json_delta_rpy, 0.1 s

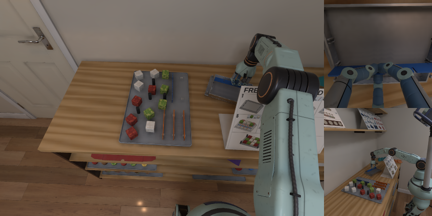R 697 -93 55, 3 3 -100, 70 71 4, 0, tips 0 -6 145, 5 2 145, -8 5 146. Base. Camera 39 221 698, 55 9 -83, 16 -99 0

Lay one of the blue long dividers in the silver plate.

{"arm": {"position": {"x": 0.0, "y": -0.1, "z": -2.9}, "grip": 0.32}}
